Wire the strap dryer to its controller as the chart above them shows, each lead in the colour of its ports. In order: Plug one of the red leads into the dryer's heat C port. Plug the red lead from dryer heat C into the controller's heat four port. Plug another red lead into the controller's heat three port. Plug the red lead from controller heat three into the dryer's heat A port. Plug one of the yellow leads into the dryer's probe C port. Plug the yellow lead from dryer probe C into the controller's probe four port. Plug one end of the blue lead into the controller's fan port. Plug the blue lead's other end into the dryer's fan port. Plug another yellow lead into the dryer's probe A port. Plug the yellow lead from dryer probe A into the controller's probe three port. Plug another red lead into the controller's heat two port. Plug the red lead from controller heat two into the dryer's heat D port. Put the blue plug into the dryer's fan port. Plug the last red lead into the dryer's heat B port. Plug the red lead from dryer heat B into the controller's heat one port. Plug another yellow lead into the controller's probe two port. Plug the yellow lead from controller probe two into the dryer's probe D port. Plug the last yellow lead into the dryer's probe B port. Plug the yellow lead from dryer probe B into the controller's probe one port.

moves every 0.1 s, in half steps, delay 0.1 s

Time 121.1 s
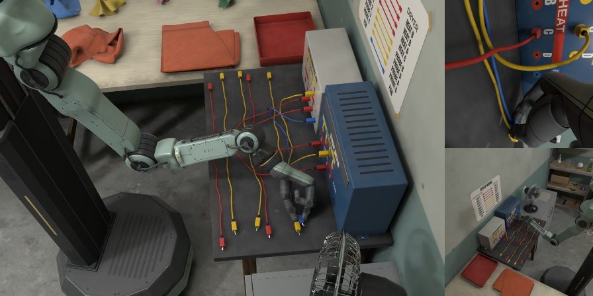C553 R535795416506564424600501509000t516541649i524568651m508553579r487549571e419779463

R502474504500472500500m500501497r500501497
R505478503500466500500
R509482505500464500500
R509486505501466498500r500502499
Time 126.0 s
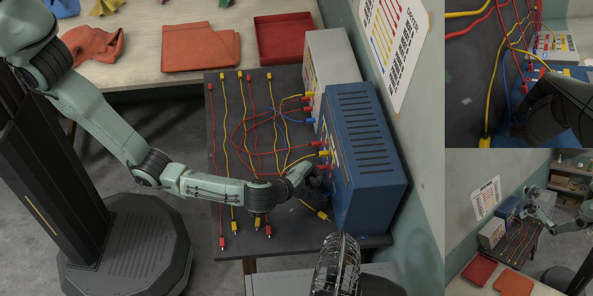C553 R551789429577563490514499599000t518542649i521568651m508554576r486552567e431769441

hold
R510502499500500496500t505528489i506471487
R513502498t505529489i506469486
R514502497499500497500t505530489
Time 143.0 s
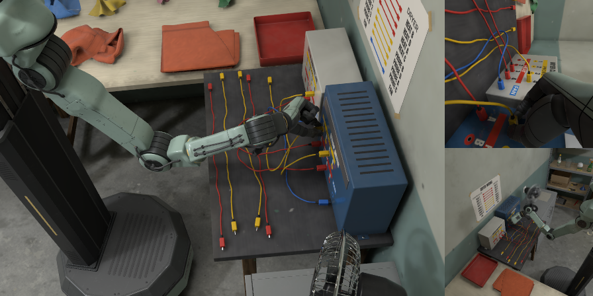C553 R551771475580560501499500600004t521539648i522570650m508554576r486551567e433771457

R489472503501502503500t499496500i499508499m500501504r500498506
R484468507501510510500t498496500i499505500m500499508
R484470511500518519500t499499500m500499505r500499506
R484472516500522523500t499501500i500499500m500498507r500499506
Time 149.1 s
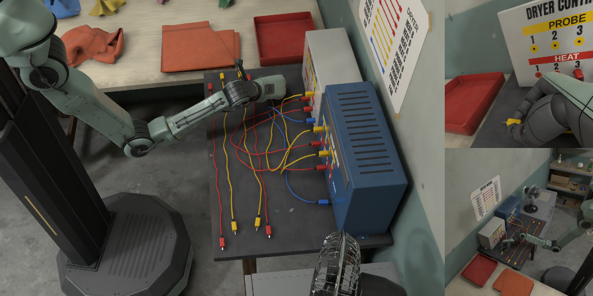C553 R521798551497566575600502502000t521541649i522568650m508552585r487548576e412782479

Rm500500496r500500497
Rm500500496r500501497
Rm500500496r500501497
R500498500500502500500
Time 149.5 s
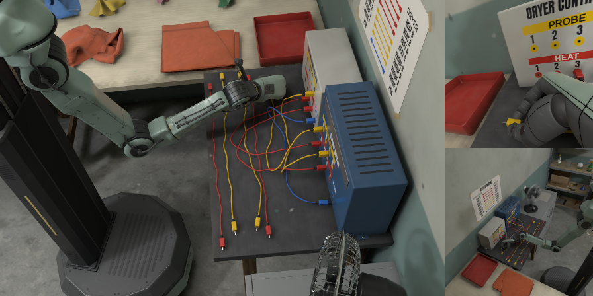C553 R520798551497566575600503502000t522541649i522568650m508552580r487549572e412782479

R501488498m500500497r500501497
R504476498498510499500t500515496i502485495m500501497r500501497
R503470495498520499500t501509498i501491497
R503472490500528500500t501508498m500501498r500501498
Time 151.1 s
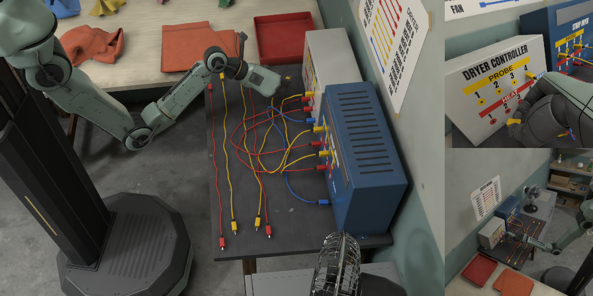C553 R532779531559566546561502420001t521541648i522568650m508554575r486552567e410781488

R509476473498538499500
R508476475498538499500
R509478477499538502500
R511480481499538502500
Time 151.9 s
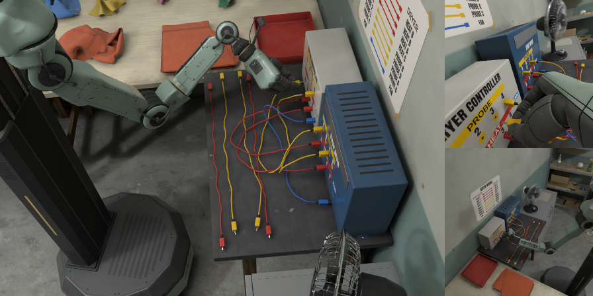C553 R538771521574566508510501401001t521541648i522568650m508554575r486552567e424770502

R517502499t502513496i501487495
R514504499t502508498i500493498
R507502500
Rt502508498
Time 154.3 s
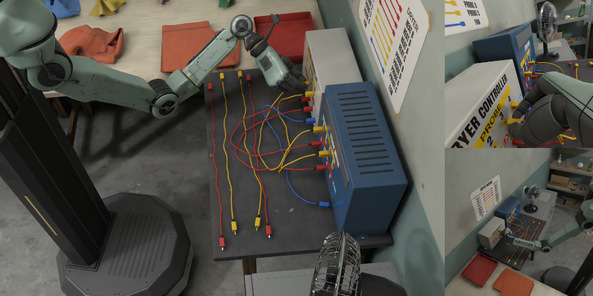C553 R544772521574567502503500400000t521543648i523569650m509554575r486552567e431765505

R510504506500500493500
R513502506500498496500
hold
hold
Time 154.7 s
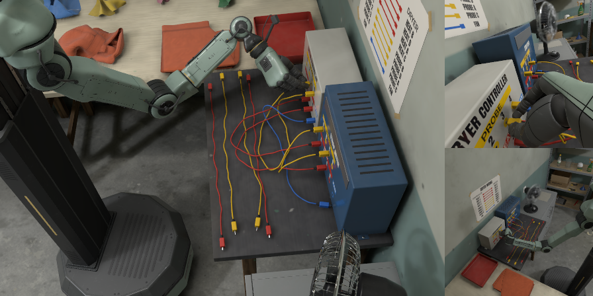C553 R545772521576565503503500400000t520543648i523569651m509554575r486552567e430765505

R514504508499500497500
R517504510500500496500
R519502511t506526490
R520504510
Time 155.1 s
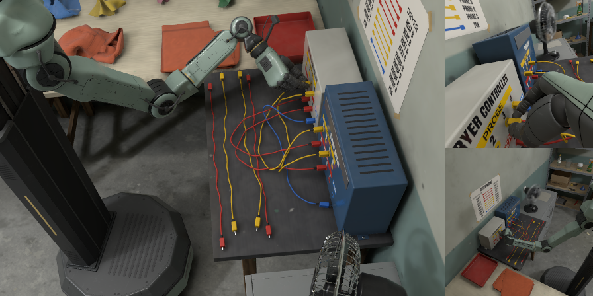C553 R546772522577563502502500400000t521543648i523569651m509554575r486552567e431764505

R515502507501496498500
Rt502527489
hold
R514504508
Rt502520493i502477491
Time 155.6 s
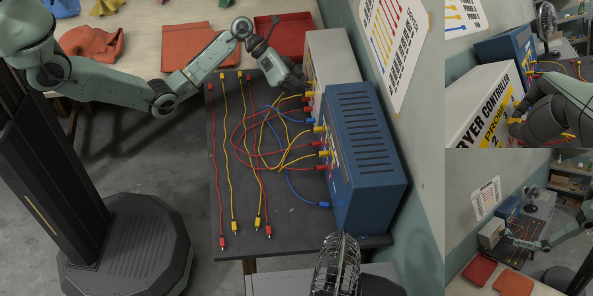C553 R546772522578563502503501400000t520543648i523570651m509554575r486552567e431765505

R510504506t501507498i501492497
R508504502500498500500t501500500i501500500
R504506500t501499500i501500500
R504504498t501499500i501500500
R499500497t501499500
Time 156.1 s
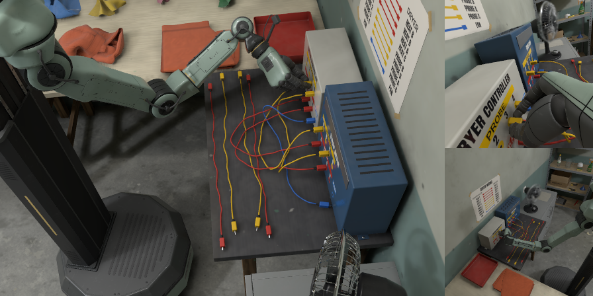C553 R547772522578563503503500400002t520542648i522572651m509554575r486552567e431765505

R495496497t500497500i500502500
R489484498t500496500i500504500
R486474501500498500500t500496500
R481470500500488500500t500498500m500499502r500499502
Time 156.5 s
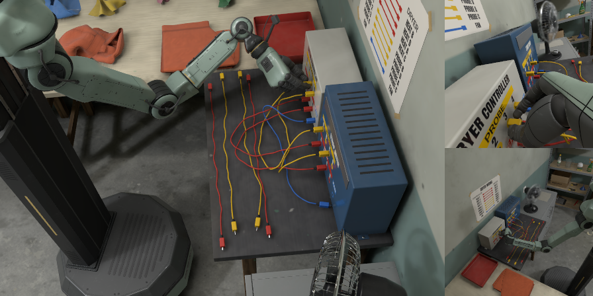C553 R545770522578563503504501400007t520538648i523575651m509554575r486552567e430766505

R477474500500476500500i499501499m500499507r500498506
R471482501500468500500m499500508
R466490505499466502500i499500499m499500507r500499506
R464500509499466502500i499500500m500499507r500499506
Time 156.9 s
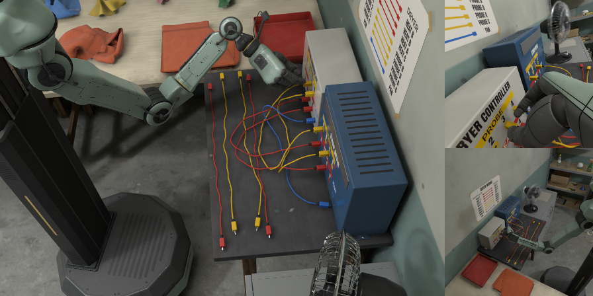C553 R539765523575564518523501403009t520537648i522576650m508553582r487550573e422773499

R464510513502464501500r500499506
R463518515502464501500m500499504r500499504
R460522516500464500500m500500502
R459526517500464500500
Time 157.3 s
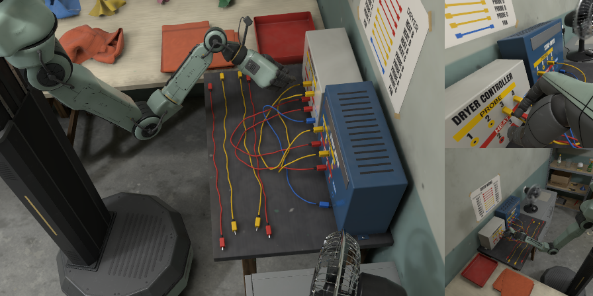C553 R531767527567564538548501412008t520537648i521576650m508552588r487549579e412780490

R458528519499464502500
R460530520499464502500
R460528520502464501500
R460526520502464501500
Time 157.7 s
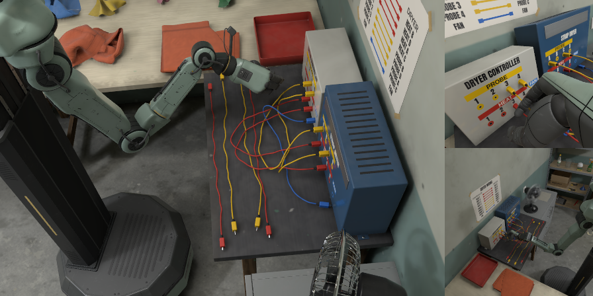C553 R521774532553565554571501429008t520537648i521576650m508552589r487549579e402785483

R462524521499464502500
R462524521499464502500
R463522522499464502500
R467520520499464502500
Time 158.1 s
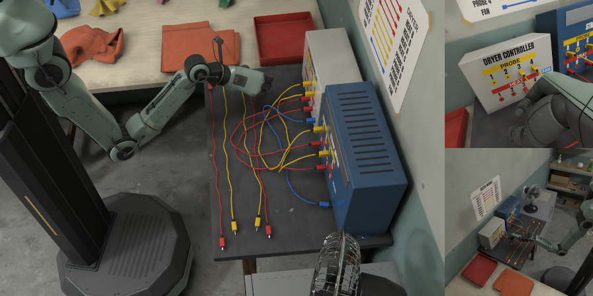C553 R511779537536566566587501451008t520537648i521576650m508552589r487549579e395787478

R471518517501464503500
R476518516502464501500
R479520515500464500500
R486524512499464502500
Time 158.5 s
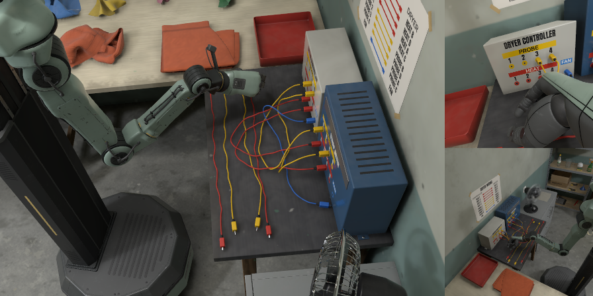C553 R505783541519567572596502474008t520537648i521576650m508552589r487549579e394787475

R492526509499466502500
R499524506499470502500
R502522504500478500500
R503522502500488500500
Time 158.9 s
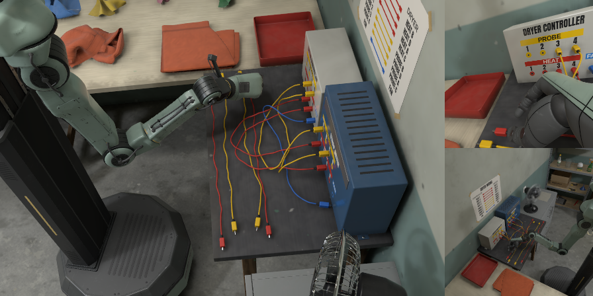C553 R502789544498567574600502501008t520537648i521576650m508552589r487549579e398787474

R503520502
R503510499
R501504498500500500500
hold
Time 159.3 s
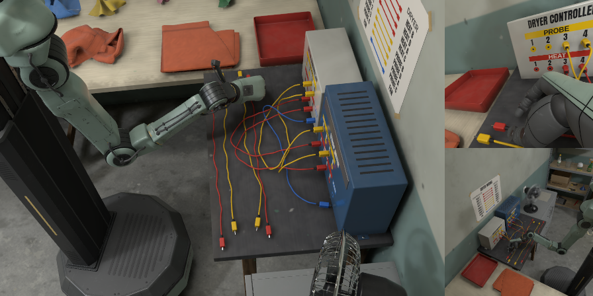C553 R502792544495567574600502504008t520537648i521576650m508552589r487549579e398787474

hold
R499500513
R499504529500498500500
R497510540
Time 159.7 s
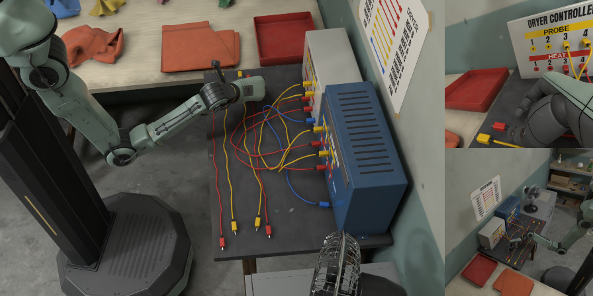C553 R502792546495567574600502505008t520537648i521576650m508552589r487549579e398786475

R498516543500498500500
R498520534
R499520518502498501500
R498518508
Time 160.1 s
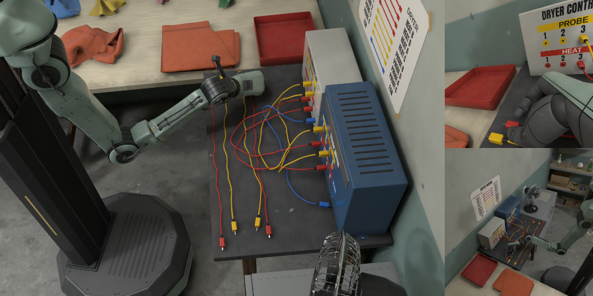C553 R502796554493567574600503507008t520537648i521576650m508552589r487549579e399786477

R501514503500500500500
hold
Rt499503499i500496499
Rt500509498i501490497m500500497r500500497
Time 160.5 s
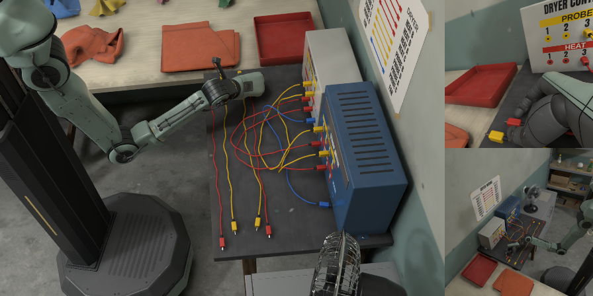C553 R502798554493567574600503507008t521537648i521575650m508552589r487549579e399786477

Rt501515496i502485495m500500496
Rt500514496i502487496r500500496
R500504500t500513496m500500496r500500497
Ri502489496m500500496r500500497
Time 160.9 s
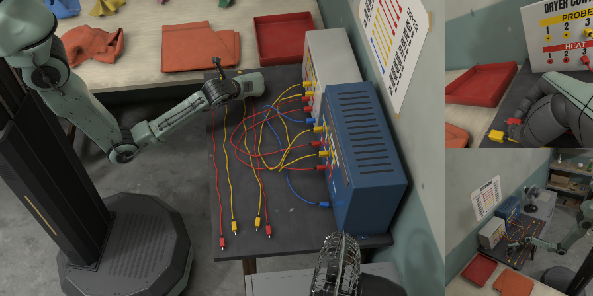C553 R502798555493567574600503507000t522541647i522569648m508552585r487549576e399786477

Rt500513496i502488496m500500496r500500497
Rm500500496r500501497
Rm500500496r500501497
R500502500
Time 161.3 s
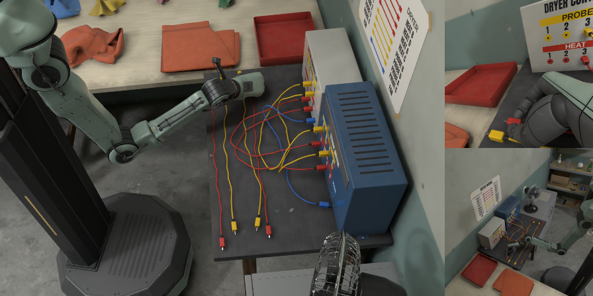C553 R502798555493567574600503507000t522541647i522569649m508552580r487549572e399786477

R500490500t499514496m500501497r500501497
R500472500
R501444498500506500500t500508498i501492498m500501498r500501497
R502424497500512500500t501503499i500496499m500501498r500501498
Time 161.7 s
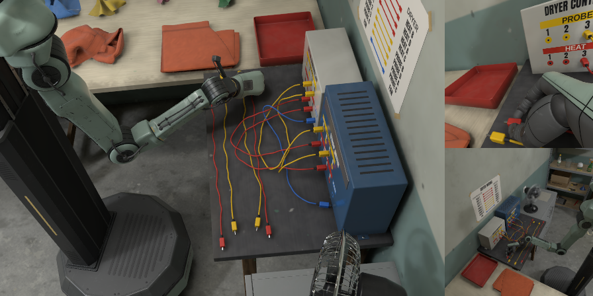C553 R502794554493567574600503506000t520542647i522570649m508553577r487550569e400786477

R503412495498522499500t501504499i500495498m500501499
R505414491498532499500t502506499i501493498
R509428489500536500500t501509498i501491497
R510448487500538500500t502511497i502490497
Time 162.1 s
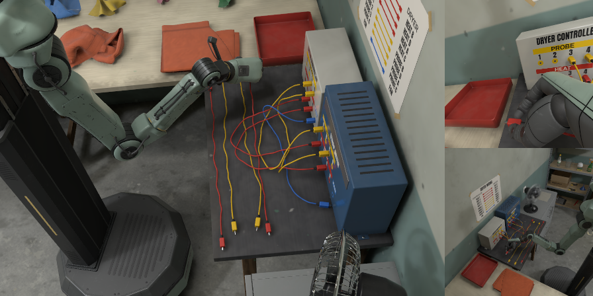C553 R503775553508567574599502486002t521541648i522570649m508554575r487551567e402785481

R514468485501538498500t502512496i502488496
R519484484501538498500t502514495i503486495
R523498481498538499500i502486495
R523508481498536499500i502485495
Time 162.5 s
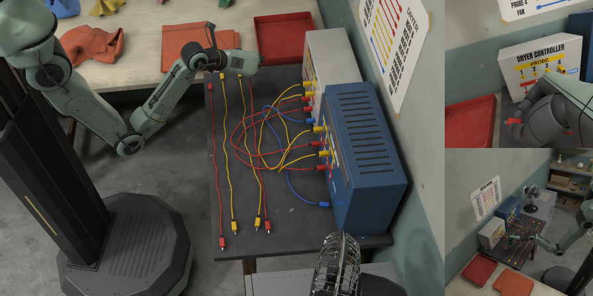C553 R508769549530567568591502458001t521542648i522570649m508554575r487551567e402784484

R524518479498538499500
R528524477498538499500t502511497i502488496
R530528478500538500500t502513496i502486495
R531532479500538500500t502512497i502488496
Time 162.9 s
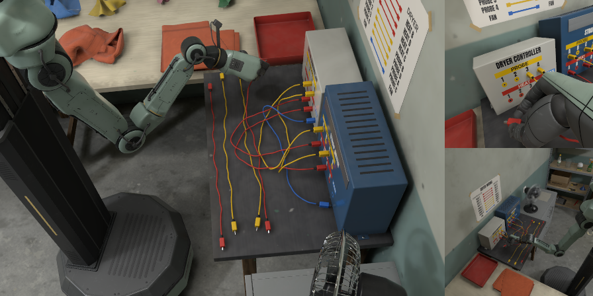C553 R514773543548567557575501434001t521542648i522570649m508554575r487551567e403784487

R533534480498538499500t502514496i502486495
R533536480497538501500
R534534483497538501500t501515495i502485494
R535530484498538499500t502515495
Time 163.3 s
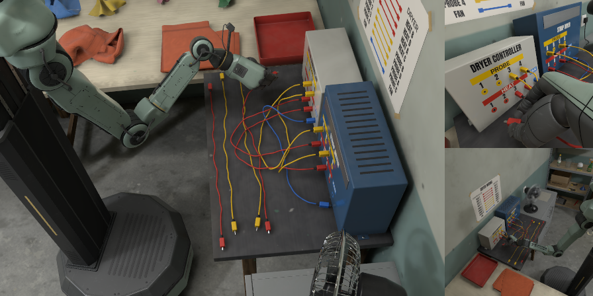C553 R522781538562567540553501415001t521542648i522570649m508554575r487551567e407781493

R535528484500538500500
R536526487500538500500
R537522489497538501500
R536516494497536501500
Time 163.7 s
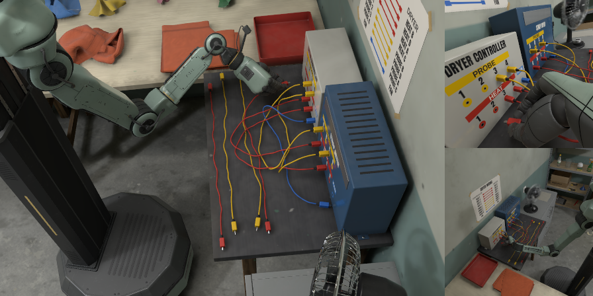C553 R531787534572567520526500404001t521542648i522569649m508554575r487551567e416775501

R534510495500528500500
R530508497500520500500
R525504497t502512496i502487496
R522500499t502514495i503486495
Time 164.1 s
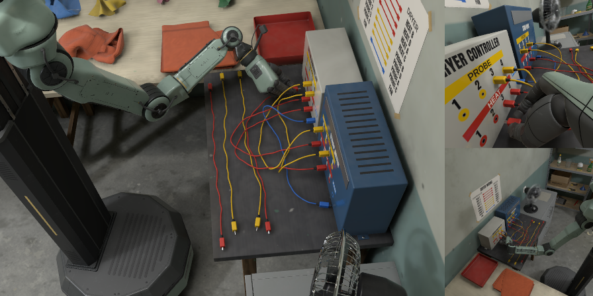C553 R539789533574567505507500400001t521542648i522569649m508554575r487551567e425768507

R513500498t502512496i502487496
Rt501507499i501492498r500501500
Rt499505499i500494499
Ri501494498
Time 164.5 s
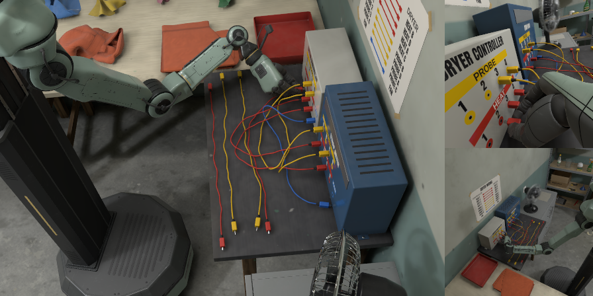C553 R541789532574567505507500400001t521542648i522570650m508554575r487552567e426767507

R500500500500502500500t499508497i501492497
R506502501499510502500t500511496i502489496
R511502502501516503500t501513496i502488496
R511502502501512503500t501514496i502487496
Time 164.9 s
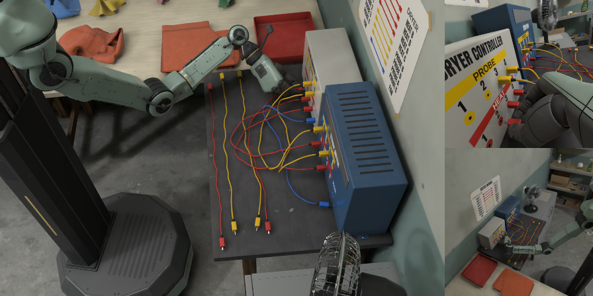C553 R542790532574567501502500400001t520542648i522570649m508554575r487552567e429763510

R509500501t501512497i502488497
R506498501500500500500i502488496
R504498500
R508500502t502514495i502484494
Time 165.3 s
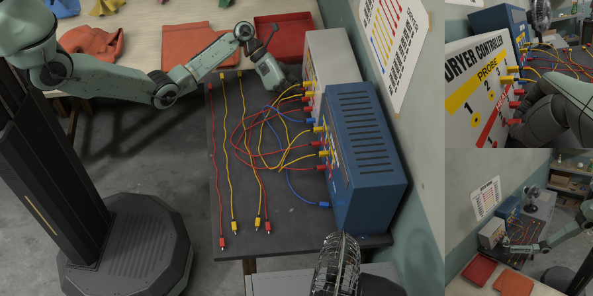C553 R543790533573568499499500400001t519542648i522570650m508554575r487552567e431761511

R508502502t503517494i503482493
Rt504520493i504479492
Rt504522492i504477491
Rt505525491i505474489
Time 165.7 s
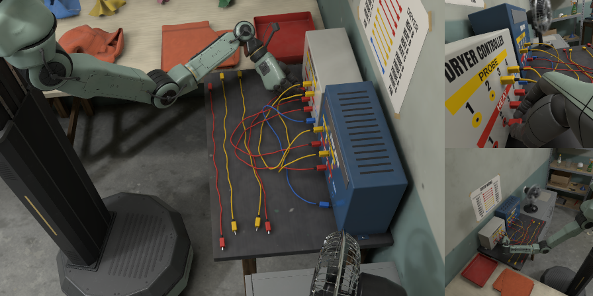C553 R543790533573568499499500400000t518543648i522570650m508554575r487552567e432761511

Rt505526490i505473488
hold
R504502500
R500502500
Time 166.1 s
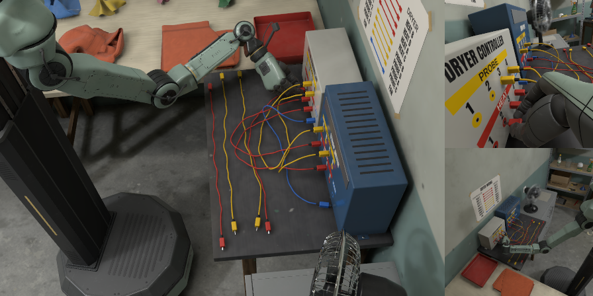C553 R543789533573568499499500400000t518544648i521570650m508554575r487552567e431761511

R494502499
R487500499
R487500499t503520493i504479492
Rt502513496i502487496m500500499r500500499
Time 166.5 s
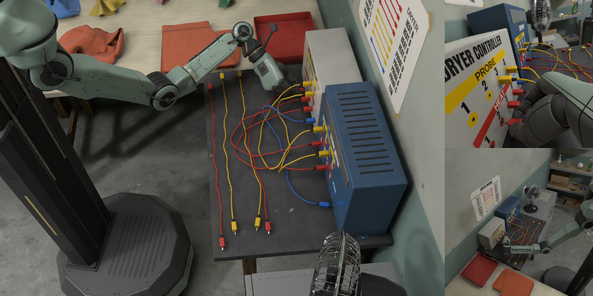C553 R541790532573568499499500400000t518543648i521570650m508554575r487552567e430763511

Rt502511497i502488496
Rr499500500
R502498501500502500500m500500501r500500501
R506496501501512498500
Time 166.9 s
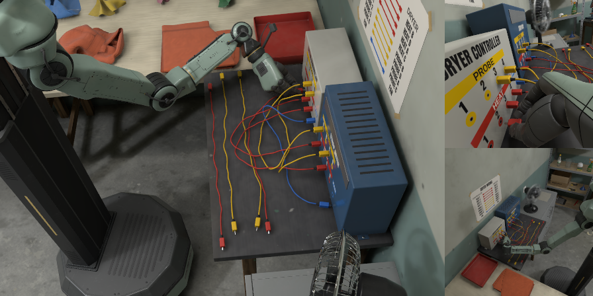C553 R541790532573568499498500400001t518542648i522570650m508554575r486552567e430762511

R511494502500520496500
R511498502499514497500t502514496i502487496
R509500501t502512496i502488496
R505498499
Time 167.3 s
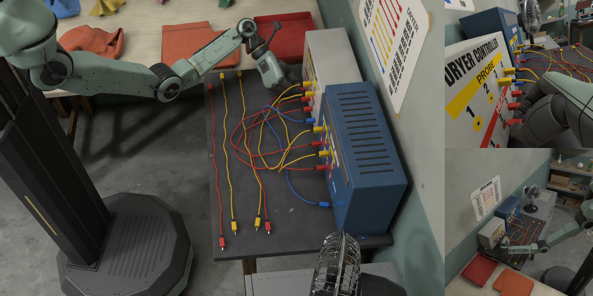C553 R543789533574566491489500401000t518543648i521570650m508554576r487552567e434757515

R507500500t503514495i502484494
R509502501t503518494i503481493
R509502501t505520493i504478492
Rt505523492i504476490
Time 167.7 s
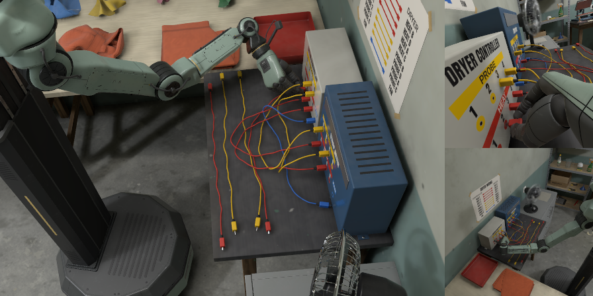C553 R544789533574566491489500401000t517543648i521570650m508554576r487552567e435756515

Rt506525490i505473488
Rt506527490i506472488
Ri505472488
hold
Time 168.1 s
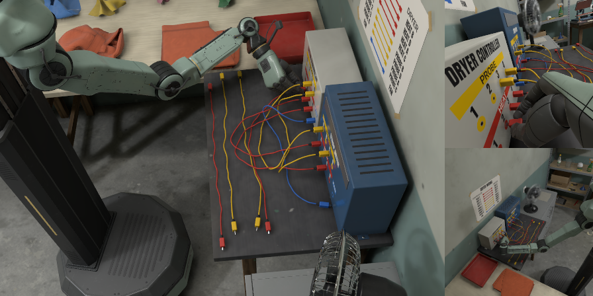C553 R544789533574566491489500401000t516544648i521570650m508554576r486552567e435756515

R506506501501500491500
R508510502501500482500
R510510503502498485500
R512508503
